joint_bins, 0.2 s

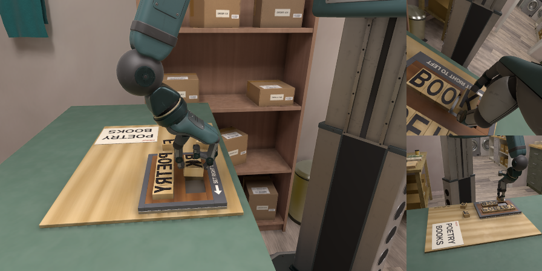R joints 11 77 79 57 -157, 456 -106 71, -2 -24 -97, -87 49 -10, 25, tips 15 17 124, 15 70 125, 6 44 66. Torso joints 931. Base. Camera 734 325 359, -52 -76 -39, -82 57 0

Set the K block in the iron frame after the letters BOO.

128 128 128 128 127 28 128 128 128 128 128 128 128 128 128 128 128 128 128
